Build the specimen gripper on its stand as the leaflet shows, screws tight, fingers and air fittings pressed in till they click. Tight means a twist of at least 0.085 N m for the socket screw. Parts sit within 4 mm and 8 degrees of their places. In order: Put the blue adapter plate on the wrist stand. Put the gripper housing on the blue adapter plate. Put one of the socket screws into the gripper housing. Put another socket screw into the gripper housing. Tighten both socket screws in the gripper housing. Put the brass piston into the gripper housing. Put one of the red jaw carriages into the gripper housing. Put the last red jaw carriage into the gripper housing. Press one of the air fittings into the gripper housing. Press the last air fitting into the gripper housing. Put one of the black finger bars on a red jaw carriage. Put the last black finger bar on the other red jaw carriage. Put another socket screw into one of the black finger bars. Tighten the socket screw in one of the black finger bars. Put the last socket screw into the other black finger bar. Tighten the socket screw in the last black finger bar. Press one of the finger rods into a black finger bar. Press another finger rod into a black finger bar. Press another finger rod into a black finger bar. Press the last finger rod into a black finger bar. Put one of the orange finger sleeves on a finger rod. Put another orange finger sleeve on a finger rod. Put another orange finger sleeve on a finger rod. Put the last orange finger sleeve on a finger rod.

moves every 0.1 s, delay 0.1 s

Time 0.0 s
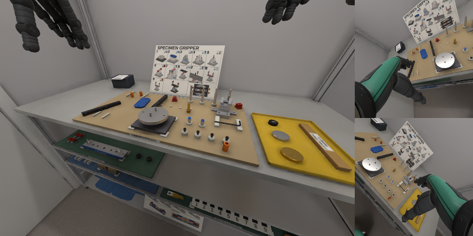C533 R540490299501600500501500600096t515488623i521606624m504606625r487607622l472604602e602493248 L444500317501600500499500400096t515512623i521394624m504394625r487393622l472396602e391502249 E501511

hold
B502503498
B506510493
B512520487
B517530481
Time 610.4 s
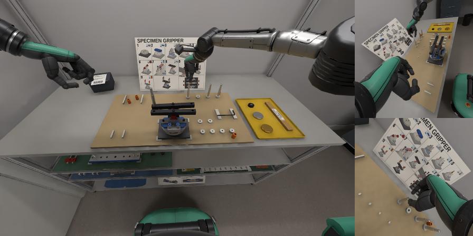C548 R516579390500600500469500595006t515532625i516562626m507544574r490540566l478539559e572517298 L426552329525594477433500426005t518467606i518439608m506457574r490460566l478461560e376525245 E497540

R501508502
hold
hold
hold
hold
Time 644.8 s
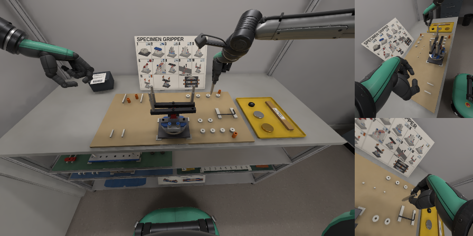C548 R538563359501600504509496600000t515538624i516557625m507545563r490543556l478542551e600503279 L426552329525594477433500426005t518467606i518439608m506457574r490460566l478461560e376524245 E497540

R469484457500515499500e479479503
R469483458500515499500e475479504
R469483459500514499500e471478504
R470486461500513499500e470480503
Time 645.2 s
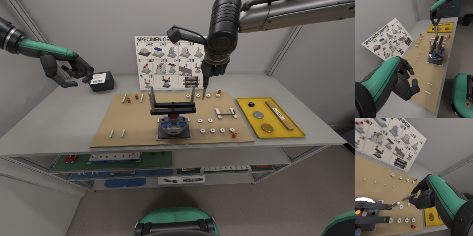C548 R525557341503600505531494595000t515538624i516557625m507545563r490543556l478542551e592495280 L426551329525594477433500426005t518467606i518439608m506457574r490460566l478461560e376524245 E497540

R477493470500511500500
R486502480499507500500
R494502491
hold
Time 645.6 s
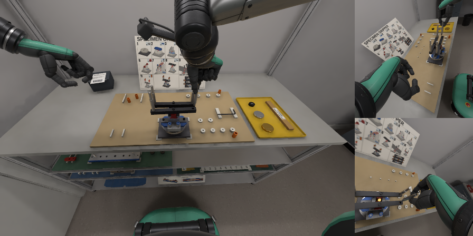C548 R516553328505600505545493589000t515538624i516557625m507545563r490543556l478542551e582488281 L426551329526594477433500426005t518467606i518439608m506457574r490460566l478461560e376524245 E497540

R500500500
hold
R499500499
R499502499
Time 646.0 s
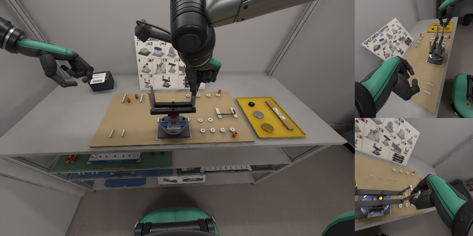C548 R515554327505600504545494589000t515538624i516557625m507545563r490543556l478542551e582488281 L426551329525594477433500426005t518467606i518439608m506457574r490460566l478461560e376524245 E497540

R499504499500501499500
R499505500
R500505500
R500505500
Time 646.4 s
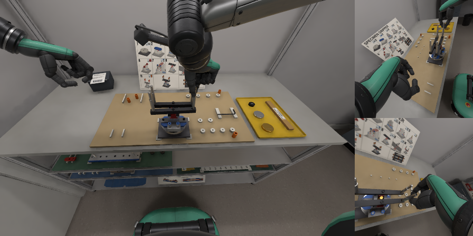C548 R515555327506600504546494589000t515538624i516557625m507545563r490543556l478542551e580489282 L426551329525594477433500426005t518467606i518439608m506457574r490460566l478461560e376524245 E497540

R500505499
R500505499
R500505500
R500506500
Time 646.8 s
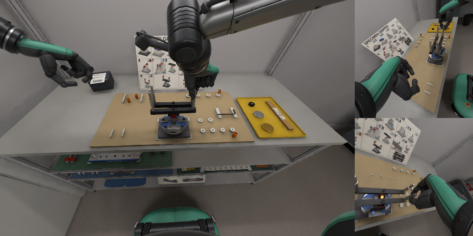C548 R515558327506600504546494589000t515538624i516557625m507545563r490543556l478542551e580489283 L426551329525594477433500426005t518467606i518439608m506457574r490460566l478461560e376524245 E497540

R500505500
R500504499
R500503499
R500499500
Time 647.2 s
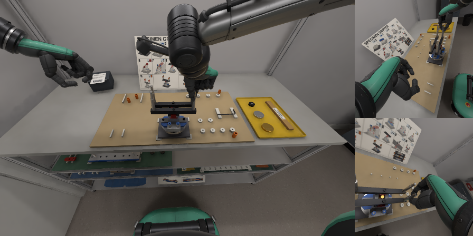C548 R515560327506600504546494588000t515538624i516557625m507545563r490543556l478542551e580490283 L426551329525594477433500426005t518467606i518439608m506457574r490460566l478461560e376524245 E497540

hold
hold
hold
hold
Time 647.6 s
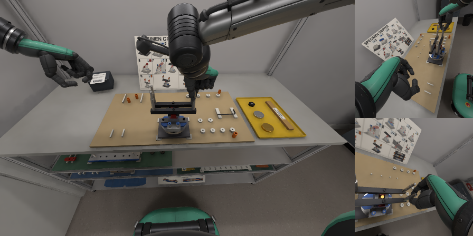C548 R515559327506600504546494589000t515538624i516557625m507545563r490543556l478542551e580490283 L426551329525594477433500426005t518467606i518439608m506457574r490460566l478461560e376524245 E497540

hold
Rt502512496i502488495
Rt502519493i503481492
Rt503522491i504479490
R501501500
R503503500
R503504500
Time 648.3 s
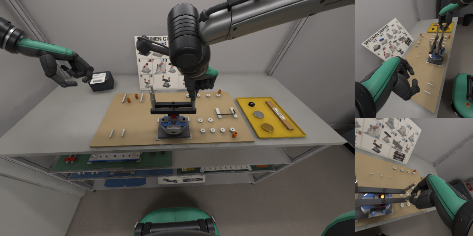C548 R515560327506600504546494589000t515539624i516556625m507545563r490543556l478542551e580490283 L426551329525594477433500426005t518467606i518439608m506457574r490460566l478461560e376524245 E497540

R502505499
R501506499
R501508500
R501509501
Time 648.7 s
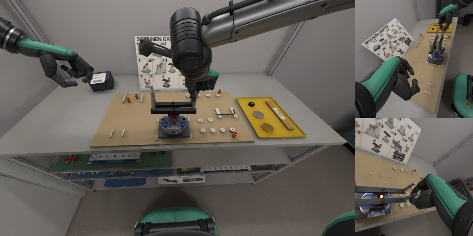C548 R516560327506600505546493589000t514539624i517557625m507545563r490543556l478542551e581491283 L426551329525594477433500426005t518467606i518439608m506457574r490460566l478461560e376524245 E497540

R501511500
R500512500
R500500501499500500500
hold
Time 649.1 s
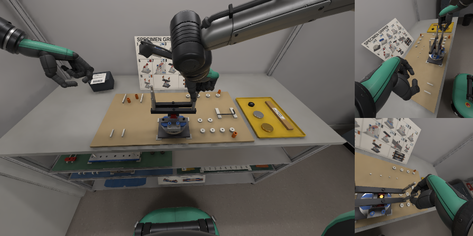C548 R516561328506600505546493588000t514540623i517558625m507545563r490543556l478542551e581491284 L426551329525594477433500426005t518467606i518439608m506457574r490460566l478461560e376524246 E497540

hold
hold
hold
hold
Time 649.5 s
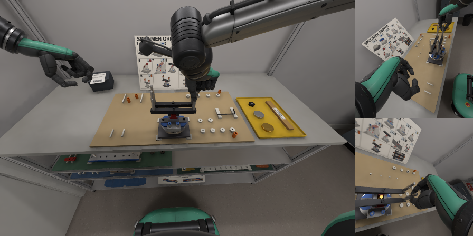C548 R516560328506600504546493588000t514540624i517557625m507545563r490543556l478542551e581491283 L426551329525594477433500426005t518467606i518439608m506457574r490460566l478461560e376524245 E497540

R500500500
hold
R500500500
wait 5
Rt503518493i503481493
Rt501508498i501492498
R500501499t500499500i499500500
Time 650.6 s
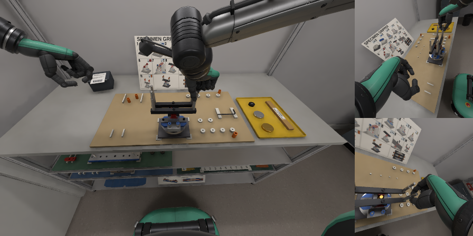C548 R516560328506600504546494588000t514540624i518558625m507545563r490543556l478542551e581491283 L426551329525594477433500426005t518467606i518439608m506457574r490460566l478461560e376524245 E497540

R500502499i498501500
Rt500498499i499501499
Rt500498500i499501499
Rt500496500i499503499
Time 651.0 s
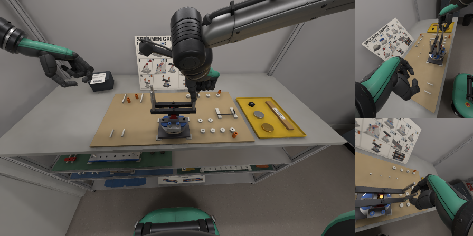C548 R516560327506600505546493588000t514538624i517560626m507545563r490543556l478542551e581491283 L426551329526594477433500426005t518467606i518439608m506457574r490460566l478461560e376524245 E497540

Rt500496500
Rt500498500i500502500
Rt500497500m500500502r500499502l500499501
Ri500499501m500499507r500497503l501497503
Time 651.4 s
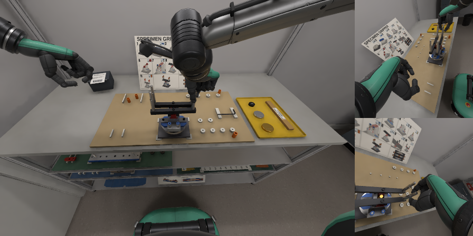C548 R516561327506600504546494588004t514534624i516563625m507545563r490543556l478542551e581491283 L426551329525594477433500426005t518467606i518439608m506457574r490460566l478461560e376524245 E497540

Rt501497501i499499501m500498508r500498506l501498505
Ri499499500m500499506r500499504
R500499500m500500505r500500503l500500502
R500492500m500500502r500500502l500500502
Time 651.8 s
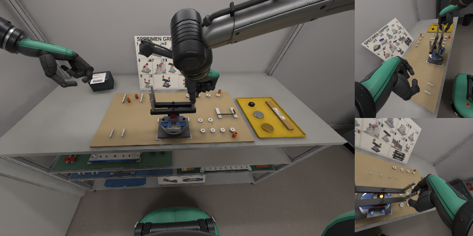C548 R516561327506600504546494588006t515531624i516562626m507543571r490540561l479539555e581491283 L426551329525594477433500426005t518467606i518439608m506457574r490460566l478461560e376524245 E497540

R500482500500499500500t500499500i500502500m499500502r500500502
R504479499500496501500t500497500i500503500r500500502l500500502
R509482499500492502500r500500502
R521493498499485504500r500500502l500500502
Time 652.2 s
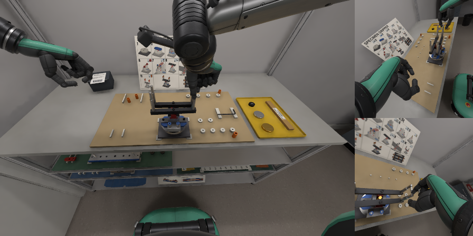C548 R516555327505600504544494590008t515530625i516564625m506543573r490540564l478539557e584490281 L426551329526594477433500426005t518467606i518439608m506457574r490460566l478461560e376524245 E497540

R532504496498477505500m500500501
R538511495497472506500e565535464
R539513495497471506500e561543458
R538512495498471507500e552549454
